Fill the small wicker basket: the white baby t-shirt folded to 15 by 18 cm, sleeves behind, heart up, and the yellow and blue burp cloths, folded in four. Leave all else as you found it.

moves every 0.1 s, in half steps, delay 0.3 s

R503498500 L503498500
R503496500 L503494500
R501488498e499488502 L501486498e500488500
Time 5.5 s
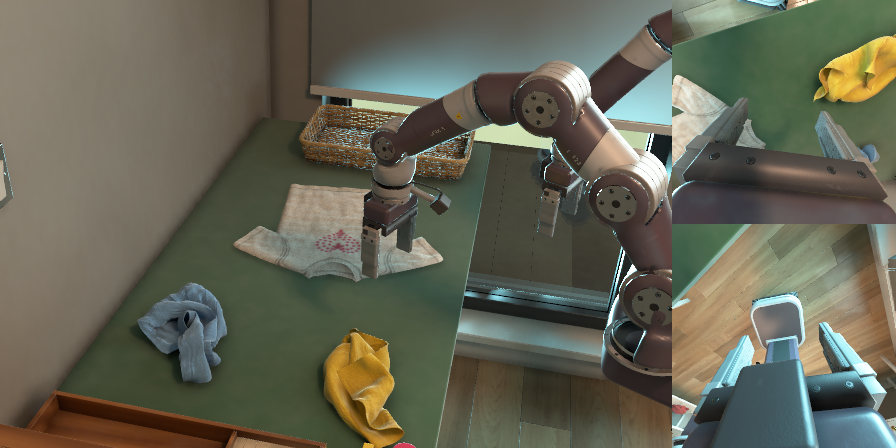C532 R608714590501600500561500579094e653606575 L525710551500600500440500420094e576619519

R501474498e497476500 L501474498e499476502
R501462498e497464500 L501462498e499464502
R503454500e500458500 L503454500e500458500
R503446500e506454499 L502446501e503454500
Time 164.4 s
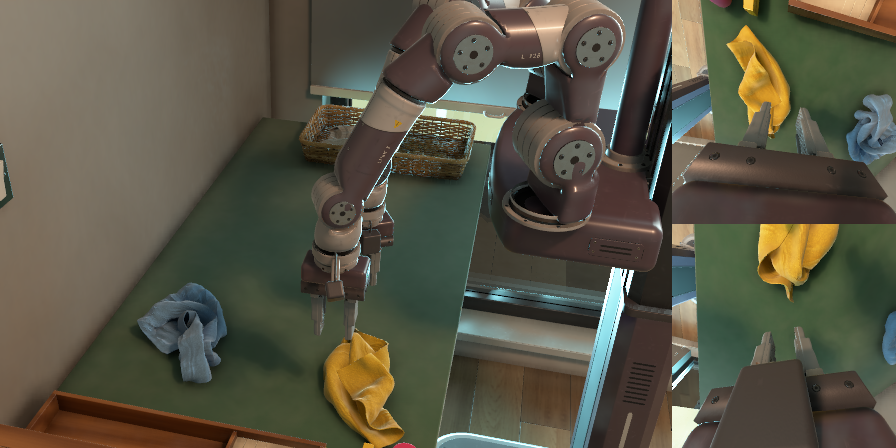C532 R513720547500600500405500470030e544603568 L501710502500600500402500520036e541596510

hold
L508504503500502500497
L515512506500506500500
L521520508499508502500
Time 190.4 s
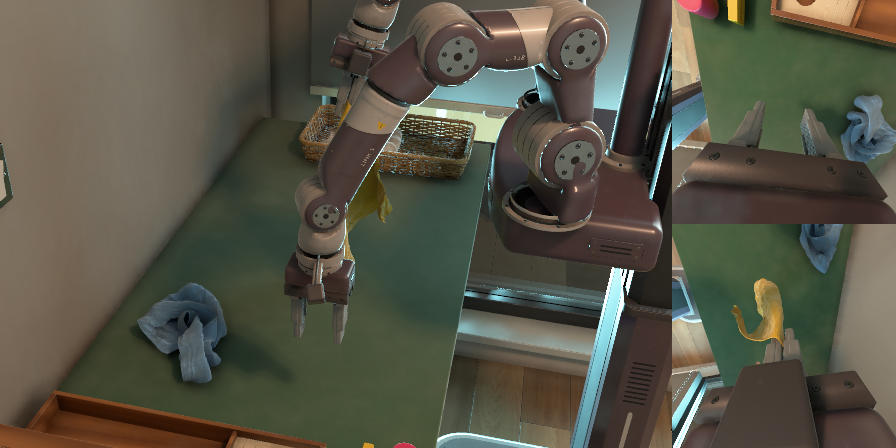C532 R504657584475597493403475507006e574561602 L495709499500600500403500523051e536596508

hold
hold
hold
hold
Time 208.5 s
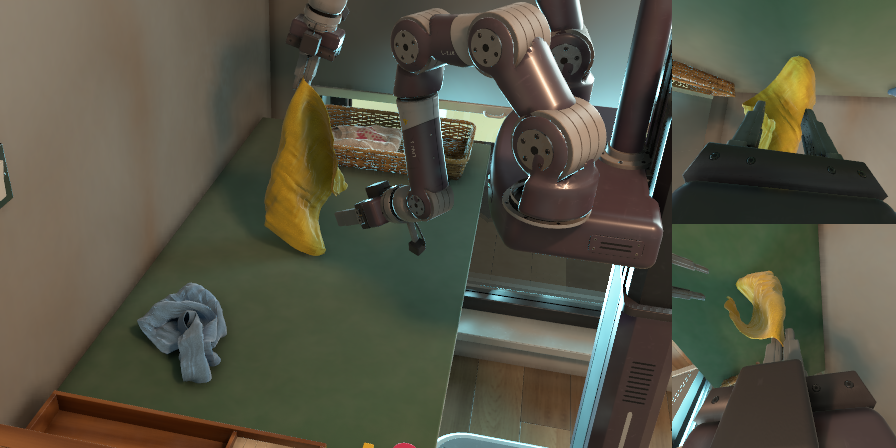C532 R484663627474597504407474526006e558571616 L509715598444553564425500434051e536616567

L498488496500514500496
L498484496500520500500
L497482498500526500500
L494480501500528500500
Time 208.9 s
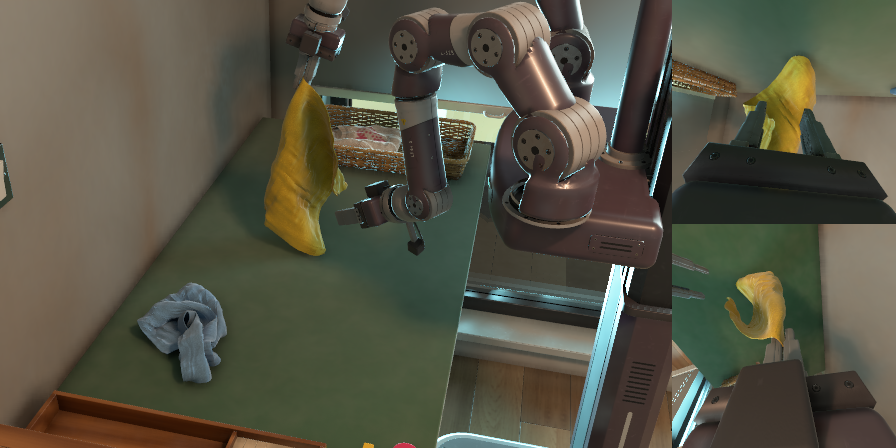C532 R484663627474597504407474526006e558571616 L509714598446553565423500436047e535616566

L494482501500526500497
L495484504500526500500
L494484505503528500500
L493484510501528498500
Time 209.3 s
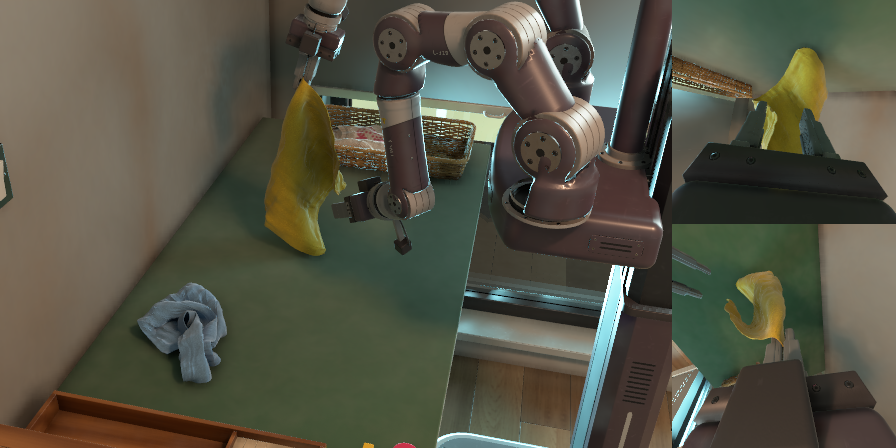C532 R484663627474597504407474526006e558571616 L507711598459553574413500451044e529612558

L491486513500528500497
L490488517500526500500
L493490520500526500500
L494492522500526500500
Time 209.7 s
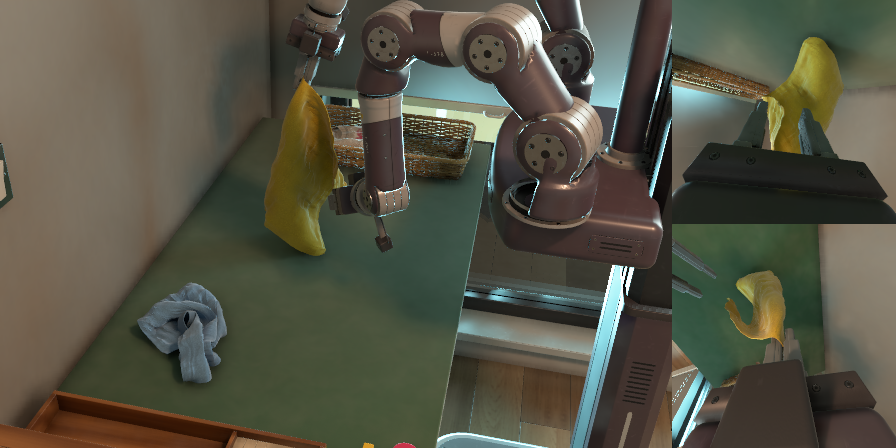C532 R484663627474597504407474526006e558571616 L506707600474553581405500470041e523609551

L495494524500522500500
L496502526500512500500
L495508531
L498514530
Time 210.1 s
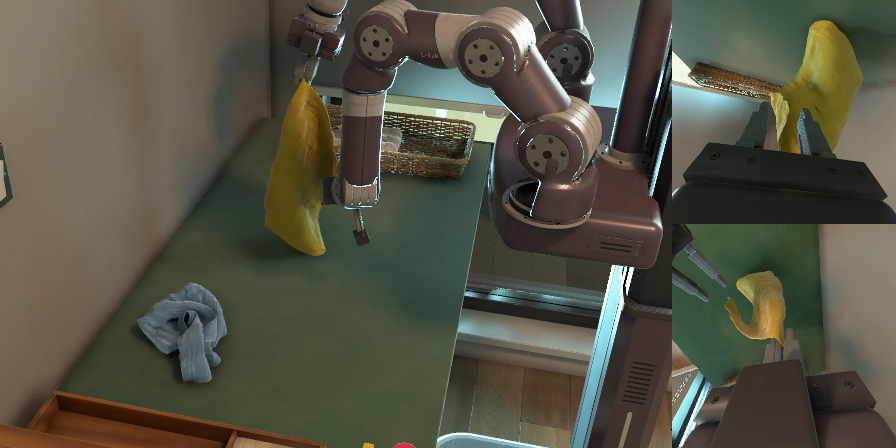C532 R484663627474597504407474526006e558571616 L503706604490553584401500488041e520607549

L499516529
L500518527
L501518526
L503516520
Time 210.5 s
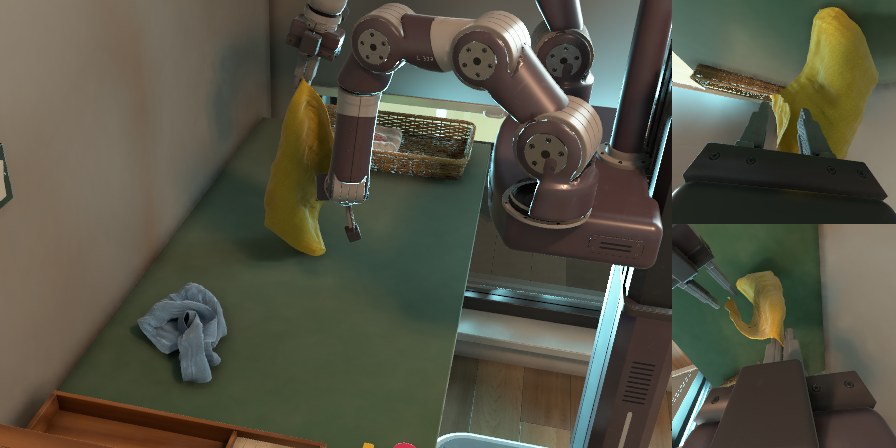C532 R484663627474597504407474526006e558571616 L502708611493553584400500492041e520610552

L503512512
hold
L503500500
hold
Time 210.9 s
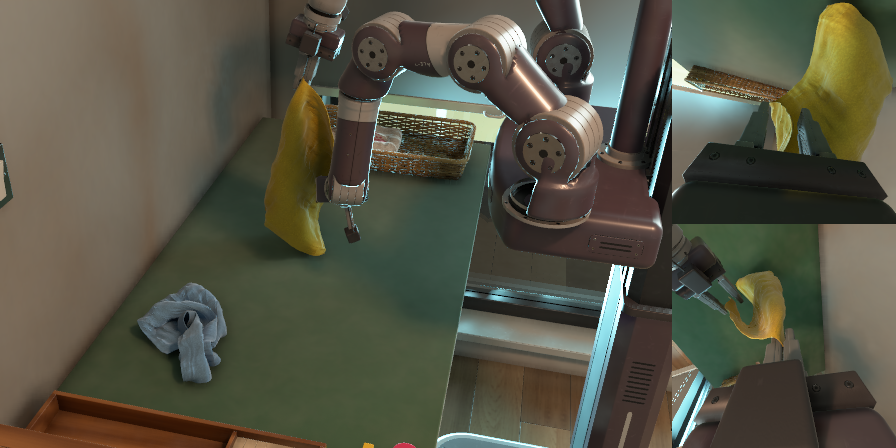C532 R484663627474597504407474526006e558571616 L502712616493553584400500492041e520615556

hold
L501498498500500500486
hold
hold
hold
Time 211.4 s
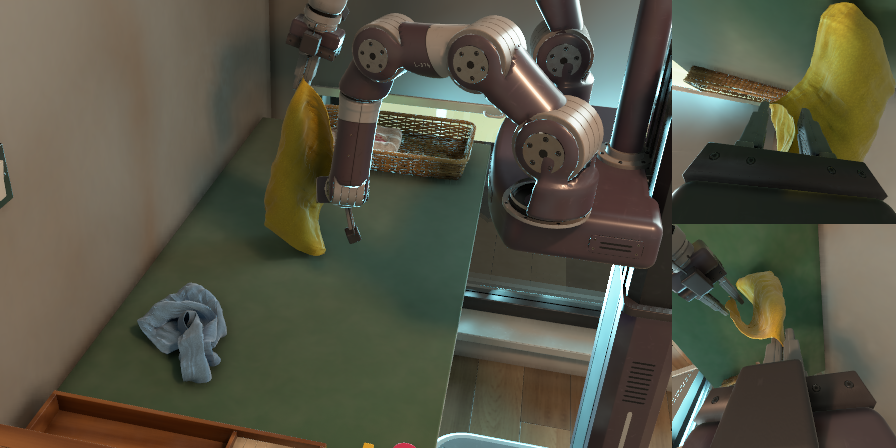C532 R484663627474597504407474526006e558571616 L502713616493553584400500492041e521616557

L503498500500500500486
hold
L501498498500500500493
L501498498500500500493
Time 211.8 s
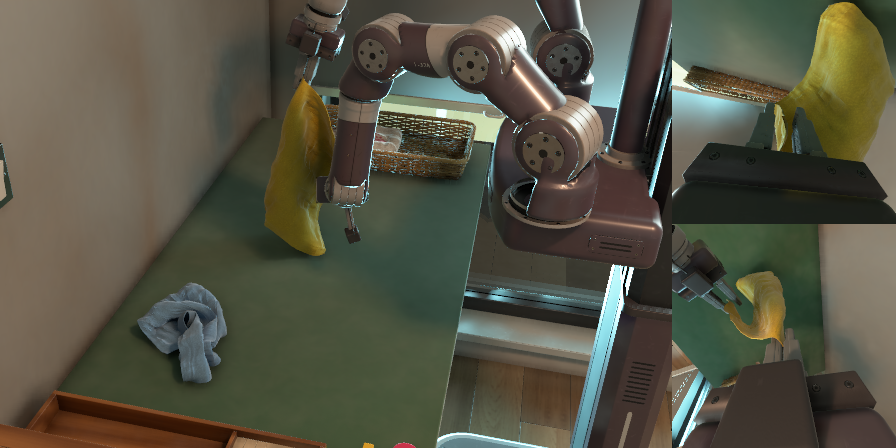C532 R484663627474597504407474526006e558571616 L502713616493553584400500492027e521615557

hold
hold
hold
hold
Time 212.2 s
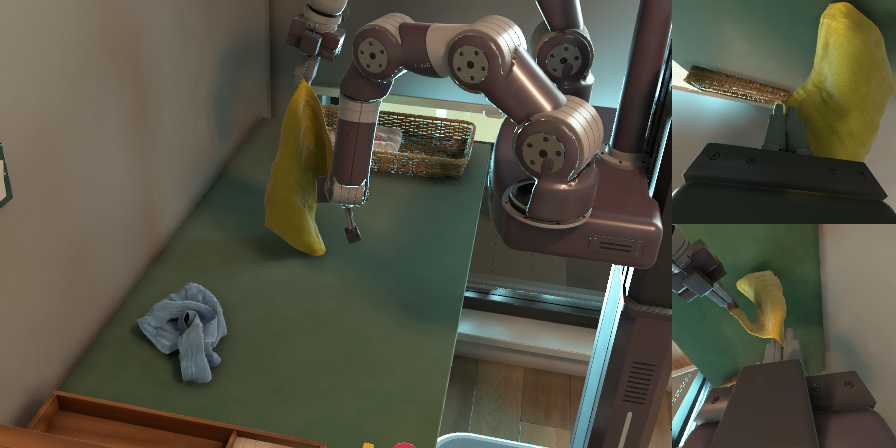C532 R484663627474597504407474526006e558571616 L502713616493553584400500492006e521615557

hold
hold
hold
hold
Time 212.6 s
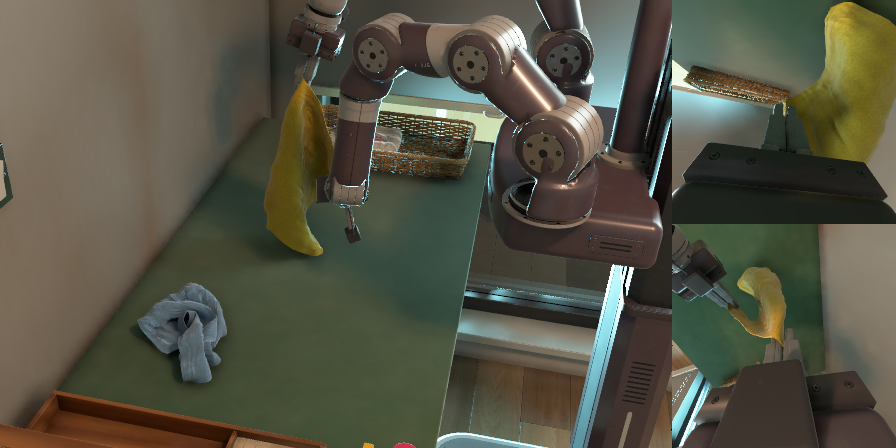C532 R484663627474597504407474526006e558571616 L502713616493553584400500492006e521615557

hold
hold
hold
hold
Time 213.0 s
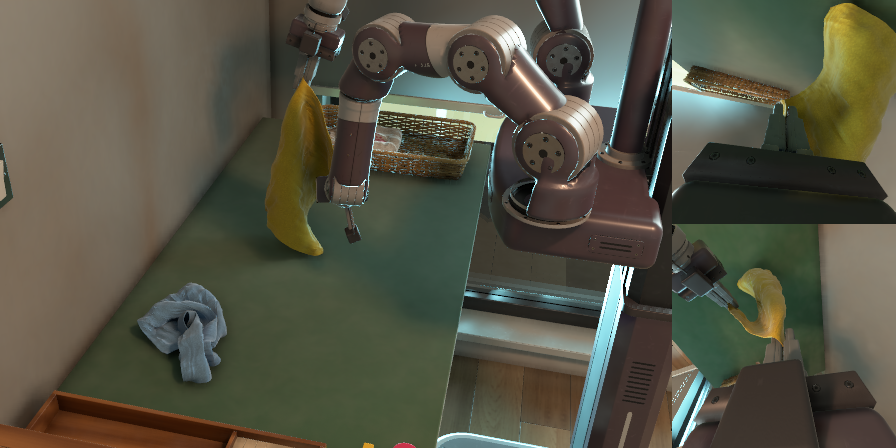C532 R484663627474597504407474526006e558571616 L502713616493553584400500492006e521615557

hold
hold
hold
hold
